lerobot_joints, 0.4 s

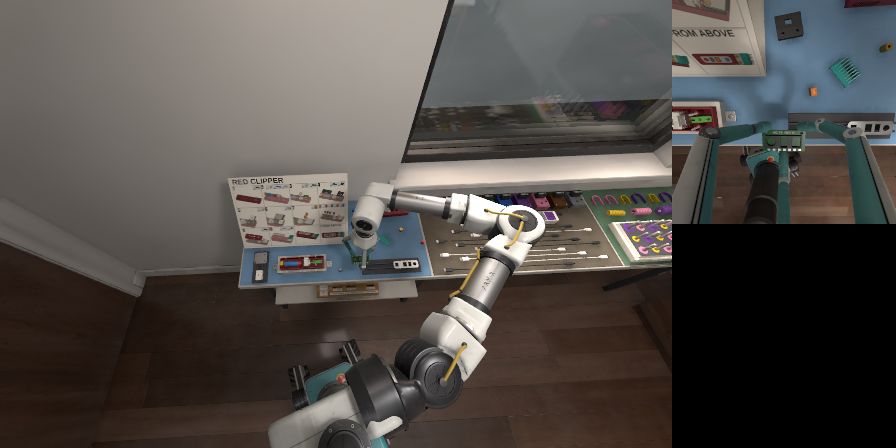R joints 113 66 -116 116 -86 80 8, 427 -263 82, -1 0 -100, -76 -65 0, 46, tips 0 -29 199, 25 14 199, -27 15 200. Torso joints 305. Base. Head -22 60. Camera 99 -36 1011, 46 -19 -87, -38 -92 0
{"j1.pos": 113.5, "j2.pos": 66.0, "j3.pos": -115.8, "j4.pos": 116.3, "j5.pos": -86.5, "j6.pos": 79.8, "j7.pos": 7.9, "grip.pos": 26, "thumb_x.pos": 0.0, "thumb_y.pos": -28.8, "thumb_z.pos": 199.3, "index_x.pos": 24.5, "index_y.pos": 14.3, "index_z.pos": 198.9, "middle_x.pos": -27.2, "middle_y.pos": 14.8, "middle_z.pos": 199.5, "t1.pos": 305.4, "forward.pos": 0.0, "left.pos": 0.0, "turn_left.pos": 0.0, "pan.pos": -22.5, "tilt.pos": 60.1}

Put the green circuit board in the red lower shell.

{"j1.pos": 111.2, "j2.pos": 50.9, "j3.pos": -114.0, "j4.pos": 110.2, "j5.pos": -83.1, "j6.pos": 76.4, "j7.pos": 15.8, "grip.pos": 16, "thumb_x.pos": 0.0, "thumb_y.pos": -23.9, "thumb_z.pos": 198.3, "index_x.pos": 19.3, "index_y.pos": 11.5, "index_z.pos": 198.3, "middle_x.pos": -19.0, "middle_y.pos": 11.0, "middle_z.pos": 198.4, "t1.pos": 303.9, "forward.pos": 0.0, "left.pos": 0.1, "turn_left.pos": 0.0, "pan.pos": -22.4, "tilt.pos": 60.1}
